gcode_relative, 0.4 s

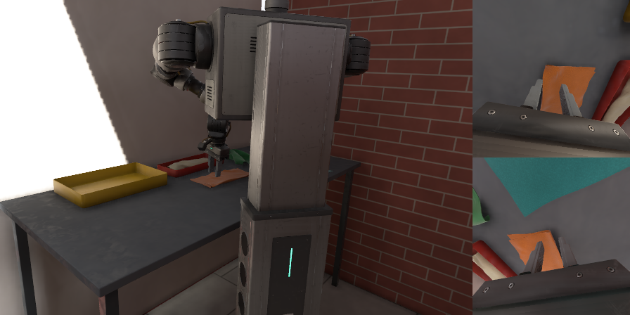R 494 -128 65, 12 16 -98, -88 -44 -18, 30. L 379 90 64, 19 0 -98, 88 44 17, 35. Base. Camera -856 340 448, 93 -26 -25, -25 -97 4

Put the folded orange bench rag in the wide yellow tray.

T1 G91 G1 X-12.7 Y13.5 Z20.6 A-1.1 B4.7 C-14.5 S40.1
T2 G91 G1 X47.8 Y11.9 Z21.1 A-2.4 B4.4 C-14.5 S37.6
